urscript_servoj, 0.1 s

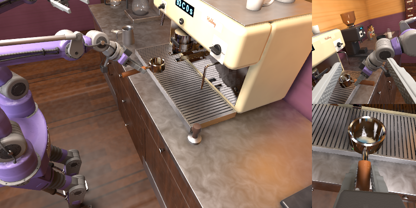R joints -15 -8 93 -15 39 18, 515 -75 202, 70 3 -71, 6 -100 1, 22. L joints 36 -24 78 89 100 74, 324 123 430, 44 -90 -7, -89 -42 -15, 80. Torso joints 287. Camera 252 -826 744, 30 66 -69, 92 -40 1
servoj([-0.2548, -0.1338, 1.6288, -0.2669, 0.6851, 0.3163]) # right
rq_move(184) # right
servoj([0.6255, -0.4115, 1.3645, 1.5602, 1.7387, 1.2976]) # left
rq_move(0) # left
set_torso([0.287])

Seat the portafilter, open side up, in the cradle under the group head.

servoj([-0.3636, -0.0547, 1.6310, -0.4198, 0.7202, 0.5265]) # right
rq_move(254) # right
servoj([0.6262, -0.4123, 1.3648, 1.5604, 1.7398, 1.2975]) # left
